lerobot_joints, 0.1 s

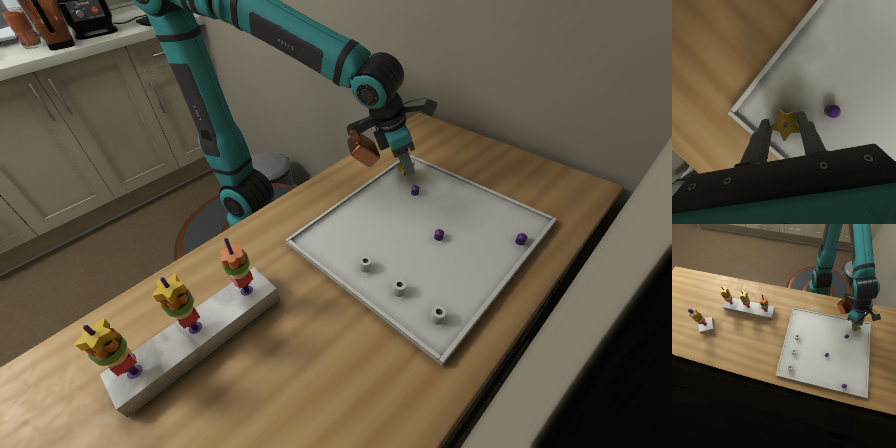R joints -24 -12 123 14 53 138, 515 249 43, 17 29 -94, 86 -52 0, 37. Camera 975 -306 540, -58 42 -70, 63 77 -6
{"j1.pos": -23.8, "j2.pos": -11.6, "j3.pos": 122.9, "j4.pos": 14.4, "j5.pos": 53.1, "j6.pos": 137.8, "grip.pos": 33}

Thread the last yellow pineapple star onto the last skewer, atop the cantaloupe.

{"j1.pos": -17.9, "j2.pos": -14.1, "j3.pos": 122.0, "j4.pos": 14.7, "j5.pos": 57.2, "j6.pos": 134.6, "grip.pos": 32}
